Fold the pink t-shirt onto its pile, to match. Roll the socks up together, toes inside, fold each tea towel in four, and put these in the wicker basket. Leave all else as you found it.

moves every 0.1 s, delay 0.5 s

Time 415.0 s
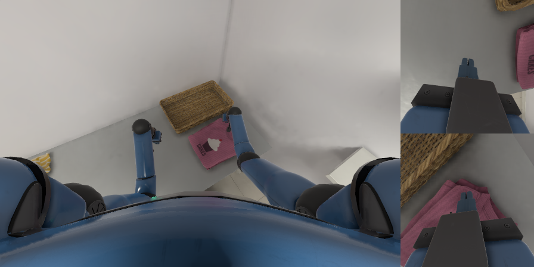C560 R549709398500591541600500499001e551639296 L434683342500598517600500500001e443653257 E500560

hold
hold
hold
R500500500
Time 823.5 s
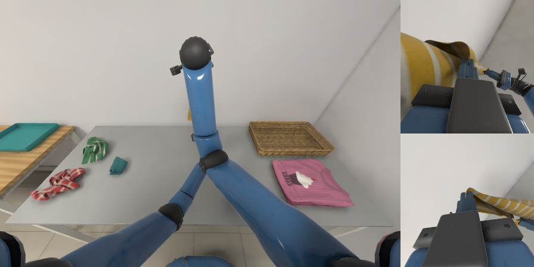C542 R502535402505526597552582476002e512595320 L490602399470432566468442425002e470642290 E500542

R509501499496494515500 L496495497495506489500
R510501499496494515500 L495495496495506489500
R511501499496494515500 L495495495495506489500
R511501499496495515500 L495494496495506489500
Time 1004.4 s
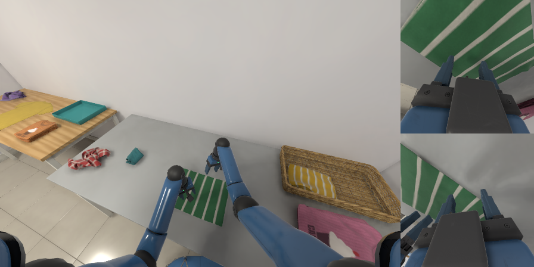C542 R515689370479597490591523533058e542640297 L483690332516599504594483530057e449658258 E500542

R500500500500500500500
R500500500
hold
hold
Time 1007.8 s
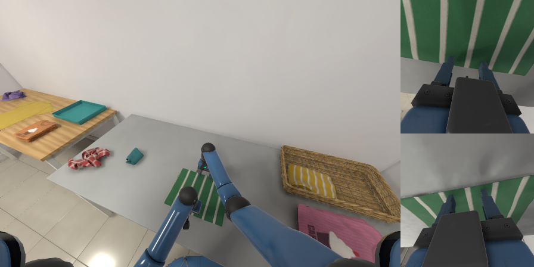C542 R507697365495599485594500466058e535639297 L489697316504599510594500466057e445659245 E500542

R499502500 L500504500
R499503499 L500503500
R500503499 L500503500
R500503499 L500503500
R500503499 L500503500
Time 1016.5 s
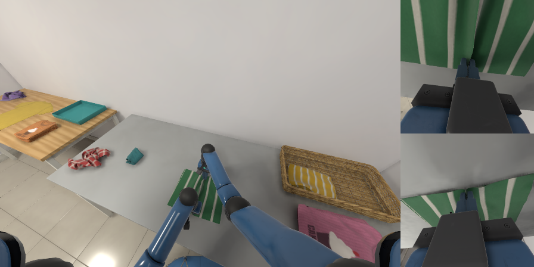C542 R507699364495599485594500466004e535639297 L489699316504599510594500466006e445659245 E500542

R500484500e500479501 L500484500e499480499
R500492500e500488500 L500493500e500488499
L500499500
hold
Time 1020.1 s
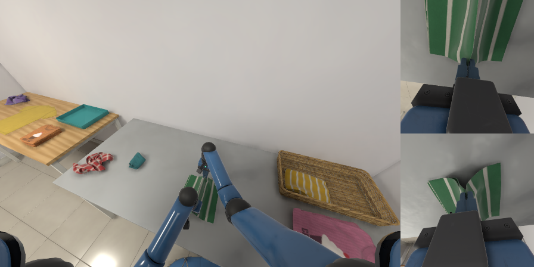C542 R507692365494599490593502464004e536641295 L490692317504599515594502465006e445659245 E500542

R518476502507509503500 L503477510508508505500
R519477502508509503500 L503477511508508505500
R518480503508509503500 L502479511507509506500
R516482503507510503500 L502481512506509507500
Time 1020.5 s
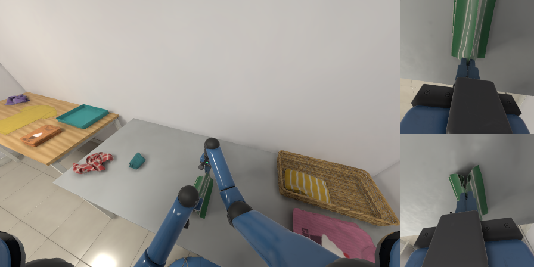C542 R512679367492600502590508456004e538643292 L490678320502596528590510459006e447659247 E500542

R515483503507511504500 L502483514506509507500
R515484504507511505500 L501484515505509508500
R515485504507510505500 L500485516505509508500
R515486504507510504500 L499486517505509508500
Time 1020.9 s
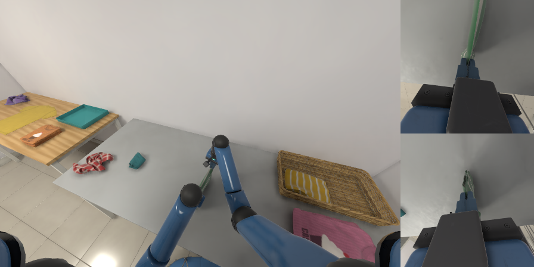C542 R519670367489598513583517447004e542646289 L491670324499593538584521451006e450658250 E500542

R515486504507511504500 L498486518505509508500
R513487503507511505500 L498487518504509508500
R512488503507511505500 L497488519504509508500
R510489504507511505500 L497488520505509508500
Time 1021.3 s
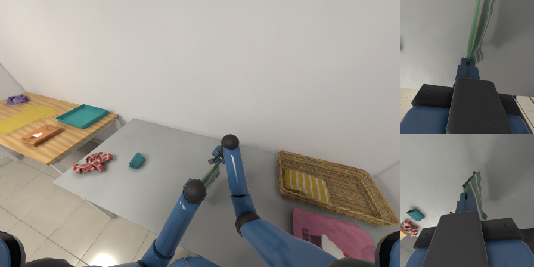C542 R527661369485595527571530436004e546648286 L492662331494588547572536441006e454658255 E500542

R508490504507511505500 L497489520505509508500
R506490503507511504500 L496490520505509508500
R503490503507510504500 L497490520505509507490
R501491503508510505500 L497491519505509507500
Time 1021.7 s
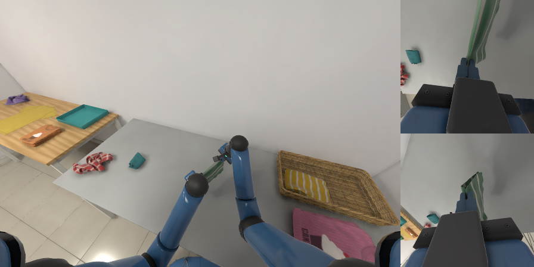C542 R532656370484591538559540430004e548650283 L491657339491585553560547435006e457656260 E500542

R501492502508510505500 L496491519505509507500
R500492502508510505500 L496491520505509506500
R500493503508510505500 L495492521506509506500
R500493503508510505500 L494493522506509507500
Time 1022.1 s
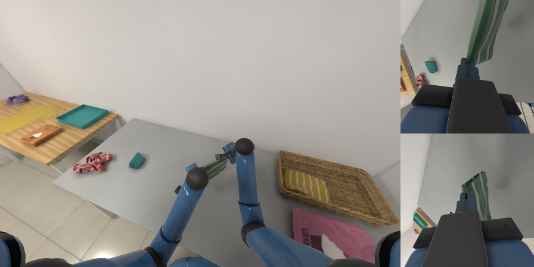C542 R535651372485584552542553426004e549651279 L490652349490579561542559431006e459656263 E500542

R500493502508510505500 L494493522505509507500
R500494502508509505500 L494494522505509506500
R500495502507508505500 L494495520505508505500
R500496502506508504500 L495496516504506505500
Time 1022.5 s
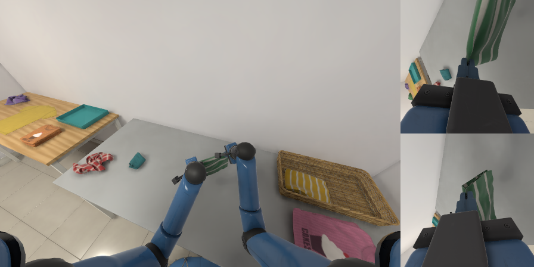C542 R535648373488577562528563427004e549653274 L488648357491574567529566431004e459655266 E500542

R500497501504506503500 L496497512503505504500
R500498500503503502500 L498497508502503503500
hold
hold
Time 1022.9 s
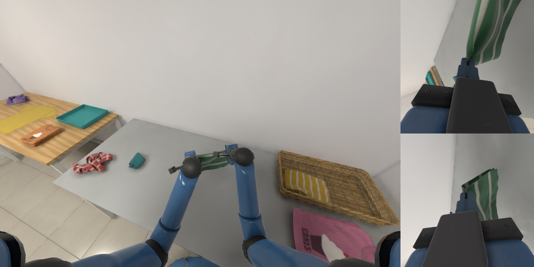C542 R535646374492568573511573433004e549655269 L485646367494567574511574434004e458654268 E500542

hold
L499500500500501500500
hold
hold
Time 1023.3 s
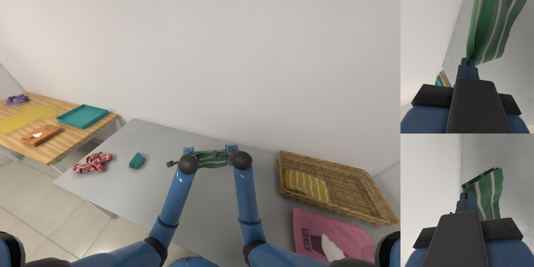C542 R536645375494564576505577436004e549656267 L484645371494564576505576436004e458654269 E500542

R500500500500501500500
hold
R500499500
hold
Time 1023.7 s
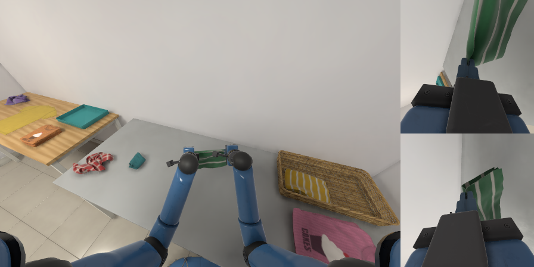C542 R535645375494564576505577436004e548656267 L484645371495564576504576436004e458654269 E500542

hold
hold
hold
hold
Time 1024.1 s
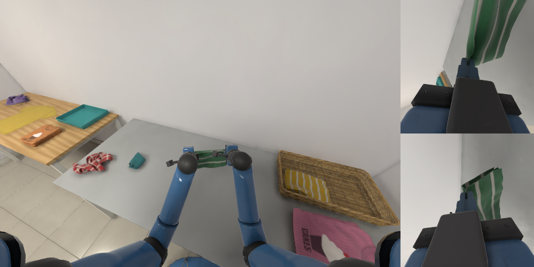C542 R535645375495564576504577436004e548656267 L484645371495564576504576436004e458654269 E500542

hold
hold
hold
hold
hold
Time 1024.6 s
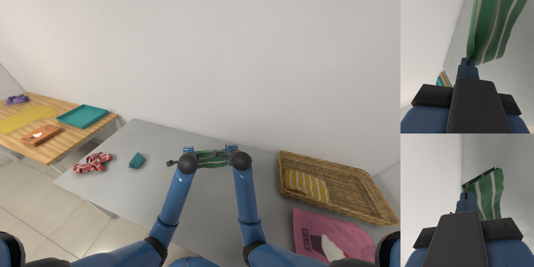C542 R535645375495564576504577436004e548656267 L484645371495564576504576436004e458654269 E500542

R500499497 L500499497
R500498495 L500498495
R500496491 L500496491
R501495488 L500495488
R501494485 L501494485
R501494484 L501494484
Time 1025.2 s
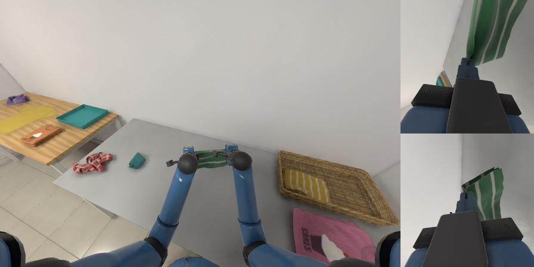C542 R535645374495564576504577436004e548656267 L484645371495565576504576436004e458654269 E500542

R501494485 L500494485
R500495487 L500495488
R500496491 L500496491
R500497494 L500498494
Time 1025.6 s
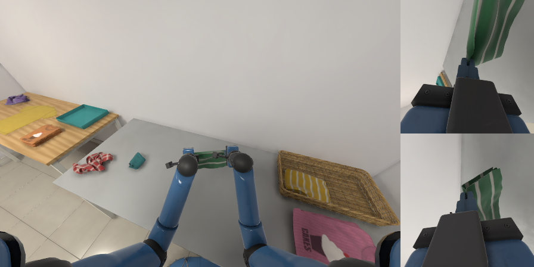C542 R536643370495564576504577436004e549656264 L484643366495564576504576436004e457655267 E500542

hold
hold
L500500500
L500500500501501500500
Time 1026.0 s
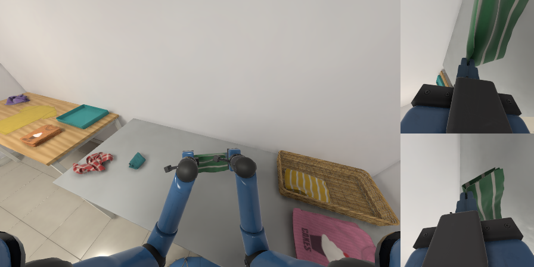C542 R536641364495564577504577436004e549657261 L485641361495564576504576436004e457656264 E500542

hold
L499499499500500500500
hold
hold
hold
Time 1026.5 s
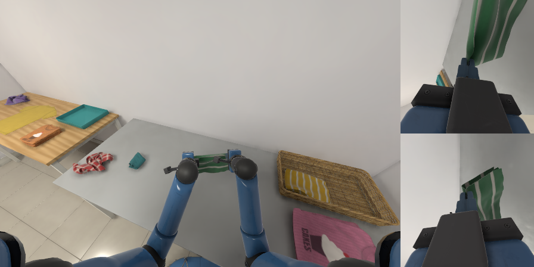C542 R536640363495564576504577436004e549657261 L485640360495564576504577436004e456656264 E500542

hold
L500500500
B500497498
B500492495
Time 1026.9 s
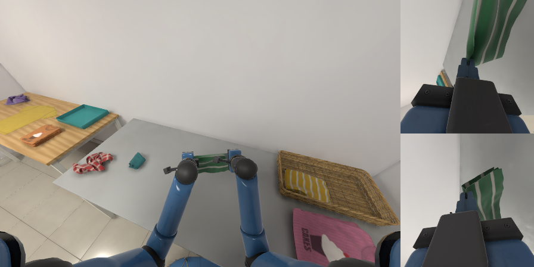C542 R536640363495564576504577436004e549657261 L484640360495564577504577436004e456656264 E500542

B499485491
B498477486
B498470482
B497464478
B496459474
B496454472
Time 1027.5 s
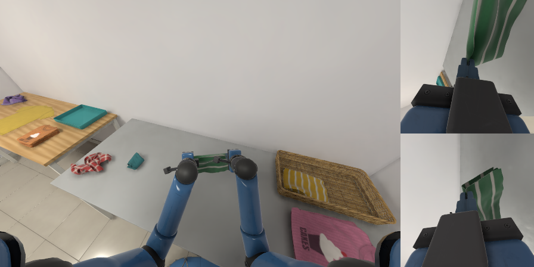C542 R536640363495564576504577436004e551657261 L485641360496564577504577436004e458656263 E500542

B496450469
B495447467
B495445466
B495443465
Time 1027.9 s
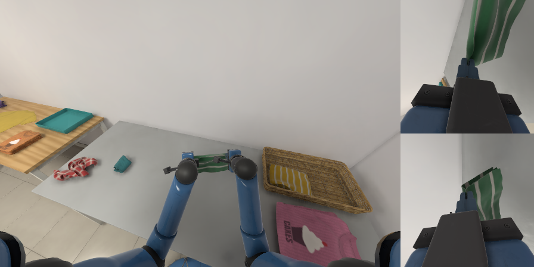C542 R536640363495564576504577436004e549657261 L485641360496564577504577436004e457656263 E500542

B495443464
B495444465
B495445466
B495447467
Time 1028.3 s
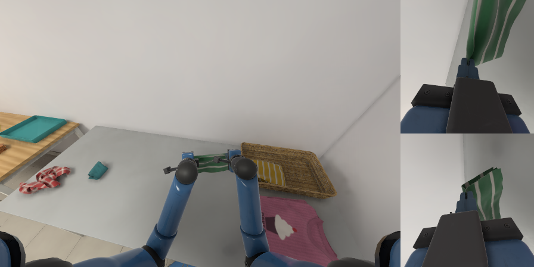C542 R536640363495564576504577436004e549657261 L485641360496564577504577436004e457656263 E500542

B495451469
B496456472
B497460475
B498466479
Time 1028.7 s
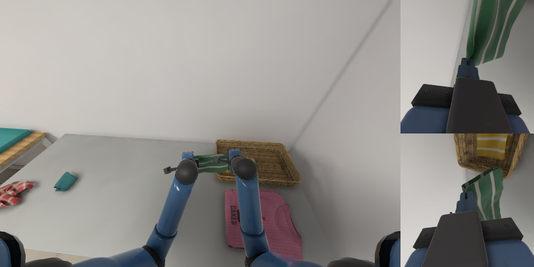C542 R536640363495564576504577436004e549657261 L484641360495564577504577436004e456656263 E500542

B498472483
B499479487
B499486491
B499494496
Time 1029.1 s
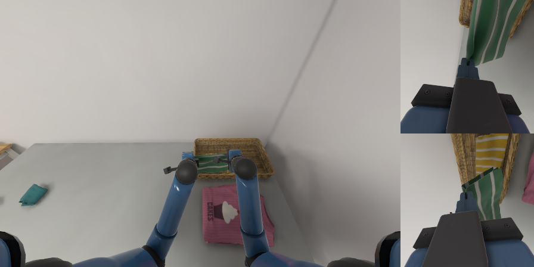C542 R535640363495564577504577436004e546657262 L484640360495564577504577436004e453656264 E500542

hold
hold
hold
R501500500500501500500
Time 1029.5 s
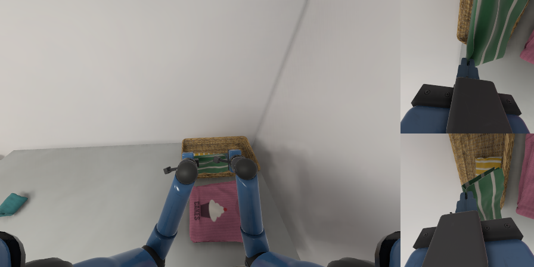C542 R535640363495564576504577436004e548657261 L484640360495564577504577436004e455656264 E500542

hold
hold
hold
hold
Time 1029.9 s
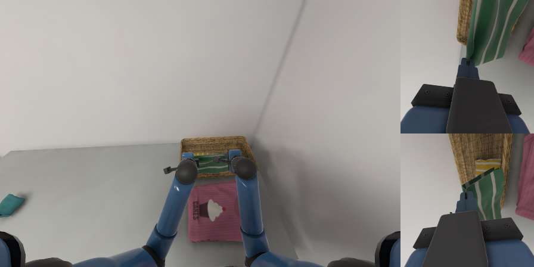C542 R536640363495564576504577436004e550657261 L485641360496564577504577436004e457656264 E500542

hold
hold
R501501500
R501506500e500506500 L501505500e500506500
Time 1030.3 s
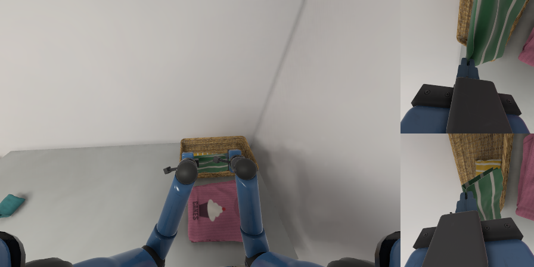C542 R536640363496564577504577436004e549657261 L484640360495564577504577436004e456656264 E500542

R500513500e500514501 L500514500e500514500
R499520499e500520499 L499521500e499520499
R499523500e500521498 L499524500e499521498
R500523500e500521498 L500523500e499521498
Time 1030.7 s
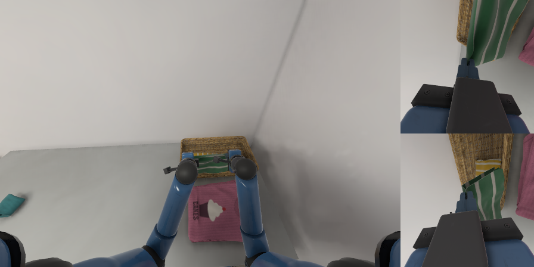C542 R536641363496564577504577436004e549657261 L485640360496564577504577436004e456656264 E500542

R501518500e500520501 L500518499e501520501
R501510500e499515504 L500510499e502515503
hold
hold
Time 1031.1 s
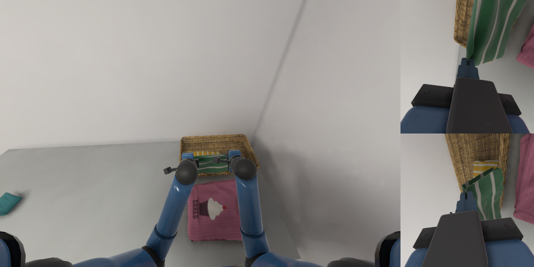C542 R536642363496564576504577436004e549656260 L484642360495564576504577436004e456655263 E500542

hold
hold
R500500499 L500500500
hold
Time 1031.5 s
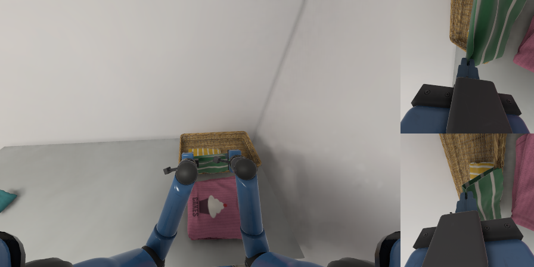C542 R536640363496564577504577436004e549657261 L484640360496564577504577436004e456656264 E500542

hold
hold
hold
R499500503 L499500502
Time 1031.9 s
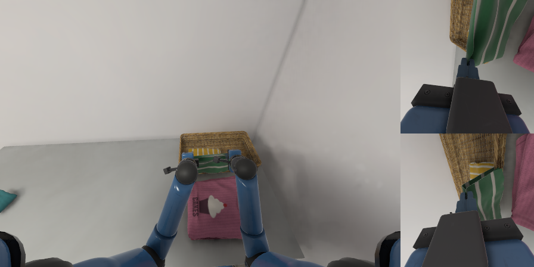C542 R536640363496564577504577436004e549657261 L485641360496564577504577436004e456656264 E500542

R499501506499500500500 L499500506499500500500
R499501510498500500500 L499501510498500500500
R498502514498500500500 L499503514498500500500
R497504517497499500500 L498504517497500500500
R497506519497499500500 L497505519497500500500
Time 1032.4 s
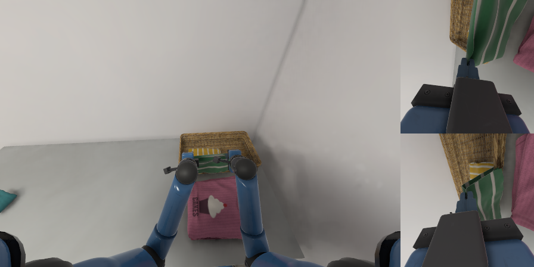C542 R536640364496564577504577436004e549657261 L484641360495564577504577436004e456656264 E500542

R498507519497500499500 L498506520497500500500
R498508519496500499500 L498508519496499500500
R499509519496500500500 L498509518496500500500
R499511518497500500500 L498511518496500500500
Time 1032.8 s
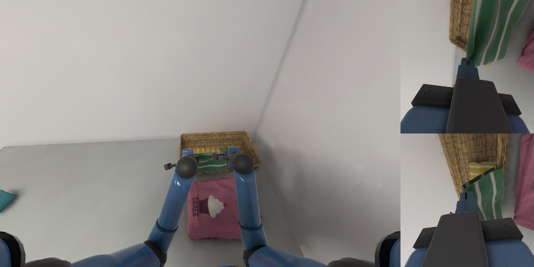C542 R535642370495567574504574433004e548656267 L484642366495567574504574433004e458654269 E500542

R499512517497500500500 L499513517496500500500
R499513516496500500500 L499513516497500500500
R499514515496500500500 L499514515497500499500
R499514515497500500500 L499514515497500499500
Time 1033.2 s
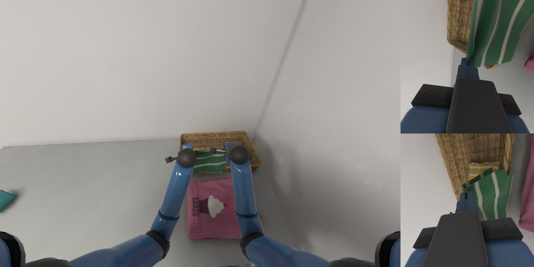C542 R534646379495572570505570429004e547653275 L483646376495572570505570429004e459652276 E500542

R499515515497500500500 L498514515497500500500
R499515514497500499500 L498515515497500500500
R499515514497500499500 L499516514497500500500
R499515513497500500500 L499516513497500500500
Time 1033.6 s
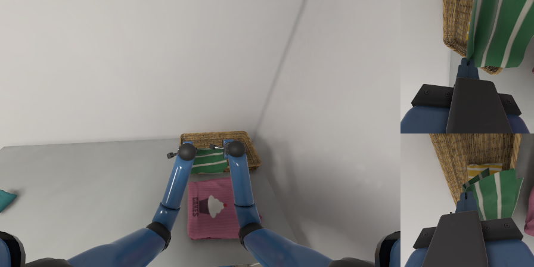C542 R533652386496575565505566425004e546651280 L483652383496575566506566425004e460650281 E500542

R499516513498500500500 L499516513497500500500
R499516513498500500500 L499516513
R499517513498500500500 L499516513498501500500
R499516513498500500500 L499516513
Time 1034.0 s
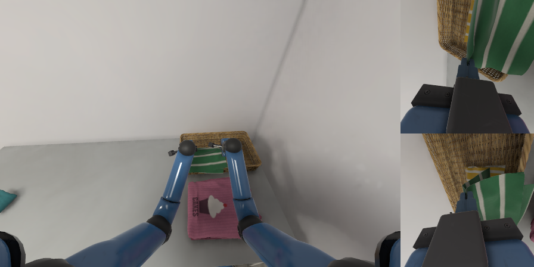C542 R533658392496578562505562422004e546648285 L482659389495578562506562422004e460648285 E500542

R499514511 L499514511498500500500
R499512509499500500500 L499512509
R500509507499500500500 L499509506499500500500
R500505504 L500505504
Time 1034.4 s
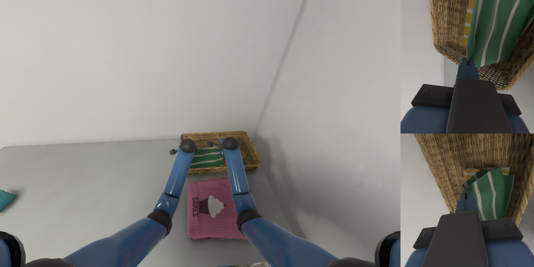C542 R532666398496580559505559420004e546646289 L482666395496580559505559420004e460645289 E500542

R500502501 L500502502
hold
hold
hold
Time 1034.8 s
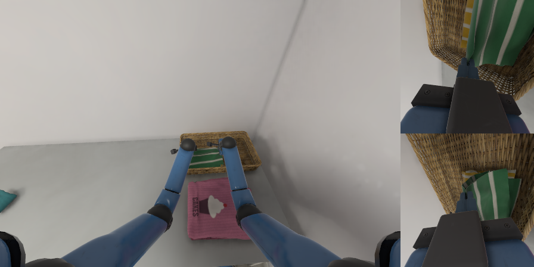C542 R532672403496582557505558418004e545644292 L481672399496582557505557418004e460644292 E500542

hold
R500501501 L500501501
R500503503 L500503503
R500506505 L500506505
R500508507 L499508506
R500510509 L499510508
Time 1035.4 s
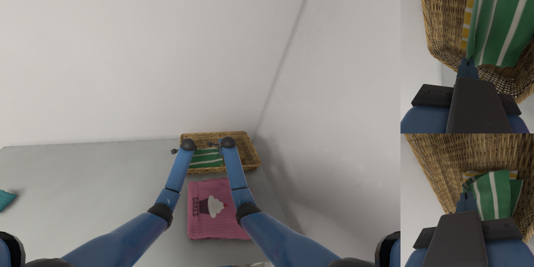C542 R532672403496582558505558418004e545644293 L481672400496582557505558418004e460643292 E500542

R499511510 L499511510500500499500
R499512511 L499512511
R499511512 L499511511
R500511511499500500500 L499511511
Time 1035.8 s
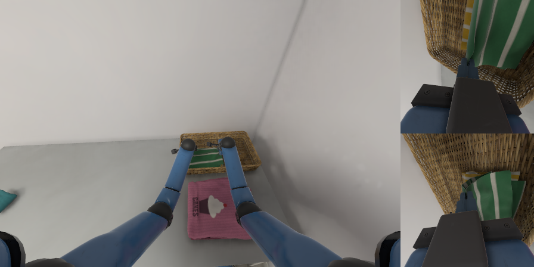C542 R532675406496582558506558418004e545643294 L481675402496582557505558418004e460642293 E500542

R500511511 L499511511
R499511512 L499511512
R499510512 L499510512
R499509513501500500500 L499509513
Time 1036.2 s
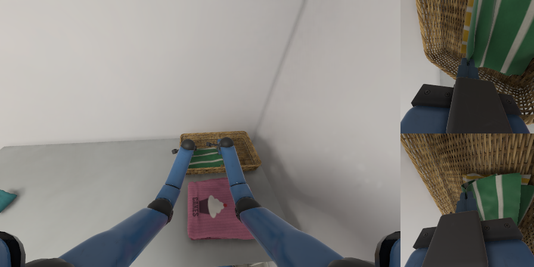C542 R532681411496582557506557418004e545640298 L481681407496582557506557418004e460640297 E500542

R499508514 L499508513
R499506512501500500500 L499506513
R500505510501500500500 L499505511501500500500
R500503508501500500500 L499503508
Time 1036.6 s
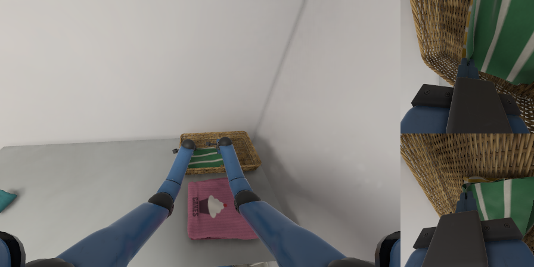C542 R531686416496582557506557418004e544636303 L480686413496582557506557418004e461636301 E500542

R500501505501500500500 L499501505
R500500502
hold
hold
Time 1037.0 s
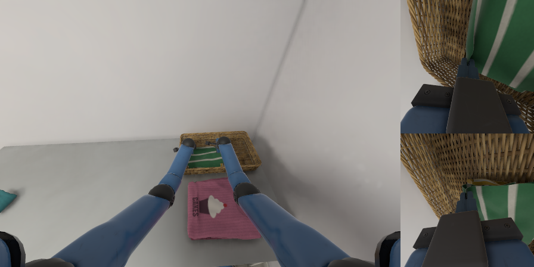C542 R531689422496582558506558419004e544631308 L480689418496582558506558419004e462631307 E500542

hold
R500498498 L500498498
R500495495500501500500 L500496496
R500492492 L500493493500501501500
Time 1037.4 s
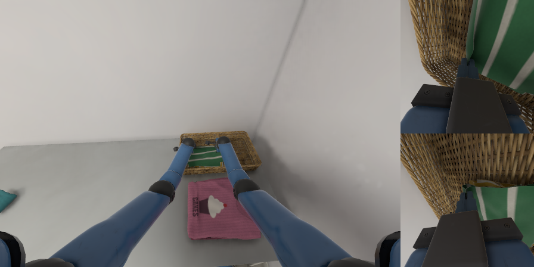C542 R531689423496581558506559419004e544629310 L480689419497581558506558419004e462629309 E500542

R500490489500501500500 L500490491
R501487486499502500500 L501487488500502500500
R501485484 L501486487500502500500
R501484483500502500500 L501485486500502500500
R501485483500502500500 L501485487
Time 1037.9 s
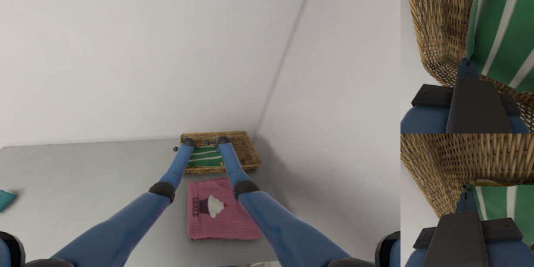C542 R531688421496581558505558419004e544632307 L480688418496581558506558419004e461631306 E500542

R500485483499502500500 L501485487499502500500
R500485484 L501485486
R501485484499501500500 L501484486499501501500
R501485484499502500500 L501484487499502501500
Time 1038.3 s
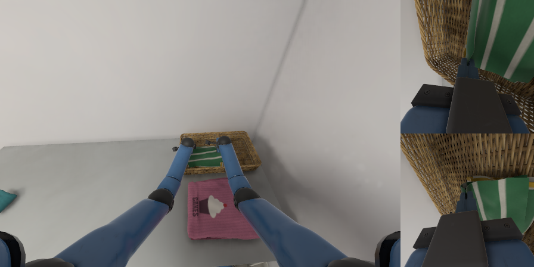C542 R531681414498581558503558419004e544638301 L480681412498581558503558419004e460637301 E500542

R501485484498502500500 L501484487499502500500
R501484484498502500500 L501485486498502500500
R501485483 L501484486
R501487482499502499500 L501484486498501500500
